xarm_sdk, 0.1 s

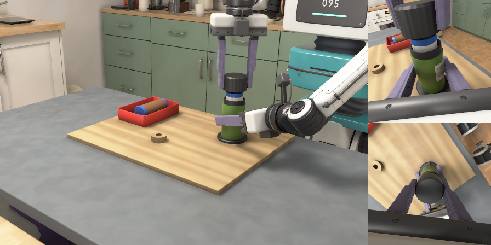R 479 -76 163, 0 0 -100, -73 69 0, 59. L 476 -87 64, -26 -92 -31, -96 27 0, 57. Base. Camera 1311 499 431, -70 -62 -35, -67 74 1
right.set_servo_cartesian([479.3, -76.2, 163.4, -179.9, -0.2, -133.5])
right.set_gripper_position(390)
left.set_servo_cartesian([475.6, -86.9, 64.5, -179.7, -72.2, -105.9])
left.set_gripper_position(381)
base.move(0.0, 0.0, 0.0)

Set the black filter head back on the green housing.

right.set_servo_cartesian([479.2, -76.5, 145.5, -179.9, -0.1, -133.5])
right.set_gripper_position(326)
left.set_servo_cartesian([475.3, -87.1, 64.4, -179.4, -72.1, -106.3])
left.set_gripper_position(315)
